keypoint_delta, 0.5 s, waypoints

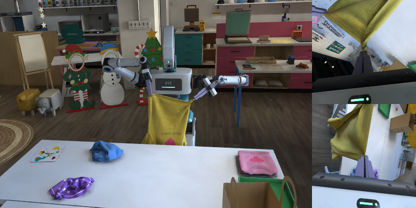R -64 626 1824, 14 74 -66, -13 -64 -75, 3. L 224 632 1745, -70 25 -67, 51 83 -23, 3. Base. Camera 1725, -1 35 94, 100 4 0

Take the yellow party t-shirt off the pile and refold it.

R500500500499497497501503504 L507518500487461500492472506 B500500500
